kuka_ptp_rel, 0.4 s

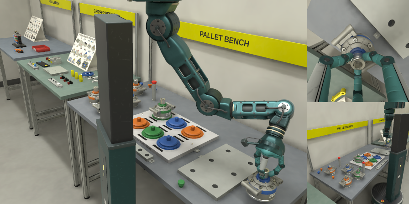R joints 45 31 71 -41 -109 -86, 351 -367 111, -1 0 -100, 87 49 -1, 25, tips 0 -21 151, 18 10 152, -17 10 151. Torso joints 832. Base. Camera -353 -978 764, 35 84 -41, 93 -37 2

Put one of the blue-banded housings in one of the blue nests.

PTP_REL {A1 -4.06, A2 -7.10, A3 19.25, A4 -2.73, A5 -3.14, A6 -15.16}
GRIP(9.5)
SET_thumb({thumb_x 0.0, thumb_y 1.0, thumb_z -0.5})
SET_index({index_x -1.5, index_y -1.0, index_z -1.5})
SET_middle({middle_x 1.5, middle_y -1.0, middle_z -1.5})
